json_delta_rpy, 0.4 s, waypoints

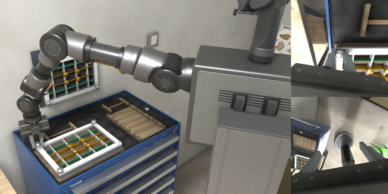R 488 12 497, 0 0 -100, 0 -100 0, 110. L 59 802 48, 0 0 -100, 68 -73 0, 23. Base. Camera -797 114 850, 85 22 -49, 26 -96 3

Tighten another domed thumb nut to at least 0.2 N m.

{"right": {"position": {"x": 0.5, "y": 0.1, "z": -0.2}}, "left": {"position": {"x": 1.0, "y": 0.6, "z": 0.8}, "rotation": {"roll": 0.3, "pitch": -0.2, "yaw": -52.7}, "grip": 0.00}}
